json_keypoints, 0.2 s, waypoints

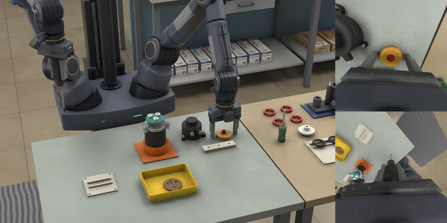R 338 -233 327, 0 0 -100, -67 -74 0, 29. L 406 332 15, 0 0 -100, 1 100 0, 79. Base. Camera 1968 -352 1146, -82 24 -52, 30 95 -2
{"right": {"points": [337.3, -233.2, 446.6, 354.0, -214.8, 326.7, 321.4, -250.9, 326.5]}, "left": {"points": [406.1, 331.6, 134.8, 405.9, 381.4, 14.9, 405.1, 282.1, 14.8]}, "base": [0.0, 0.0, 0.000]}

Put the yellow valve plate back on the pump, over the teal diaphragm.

{"right": {"points": [337.3, -233.4, 446.8, 350.6, -218.7, 326.9, 324.7, -247.4, 326.7]}, "left": {"points": [405.6, 331.9, 135.0, 406.0, 368.5, 14.8, 405.4, 294.2, 15.2]}, "base": [-0.1, 0.0, 0.000]}
